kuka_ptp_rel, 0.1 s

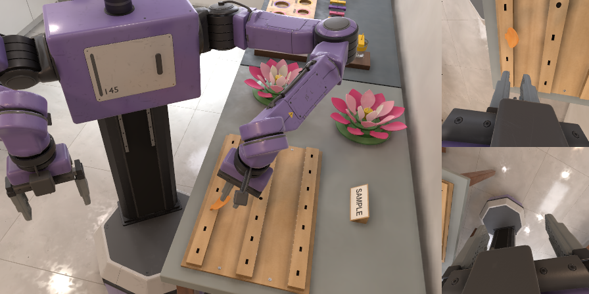R joints 151 48 41 119 -29 -92 77, 421 -212 234, 0 0 -100, 0 -100 0, 94. L joints 102 45 78 105 -38 -97 -139, 454 126 144, -19 -19 -96, 68 68 -27, 20. Torso joints 702. Base. Camera 958 -93 840, -66 25 -70, 35 94 1

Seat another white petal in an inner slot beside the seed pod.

R: PTP_REL {A1 0.13, A2 0.05, A3 0.00, A4 0.14, A5 0.01, A6 -0.02, A7 0.09}
L: PTP_REL {A1 0.04, A2 0.05, A3 -0.01, A4 0.12, A5 0.02, A6 -0.05, A7 0.00}
SET_base({forward -1.3, left 0.0, turn_left 0.09})
